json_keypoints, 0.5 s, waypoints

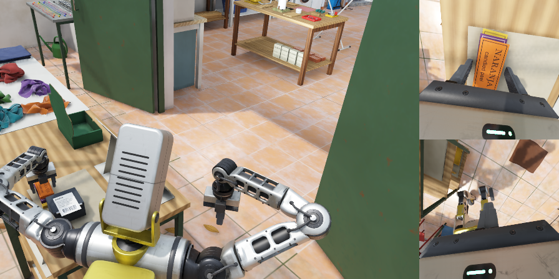R 272 -210 244, 0 0 -100, 0 -100 0, 0. L 467 577 58, 17 17 -97, 70 -72 0, 72. Base. Camera -575 -283 1114, 83 12 -55, 18 -98 6
{"right": {"points": [272.0, -210.2, 363.7, 272.0, -200.1, 243.7, 272.0, -220.1, 243.7]}, "left": {"points": [447.1, 557.4, 174.1, 499.2, 544.2, 57.4, 435.3, 610.1, 57.6]}, "base": [0.0, 0.0, 0.000]}

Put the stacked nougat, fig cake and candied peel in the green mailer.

{"right": {"points": [271.9, -210.2, 363.6, 271.9, -200.1, 243.6, 272.0, -220.1, 243.6]}, "left": {"points": [447.1, 557.4, 143.1, 499.1, 544.3, 26.4, 435.2, 610.2, 26.6]}, "base": [-0.1, 0.0, 0.000]}
